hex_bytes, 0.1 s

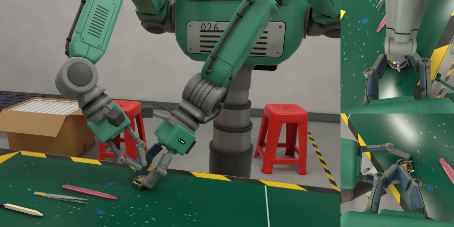R -64 299 575, 57 82 -8, -79 52 -32, 0. L -55 329 575, -59 77 -25, -39 0 92, 41. Camera 347, 0 31 95, 100 0 0

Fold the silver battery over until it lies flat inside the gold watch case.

80C7EA784800800800FFF800800800800800800AF9
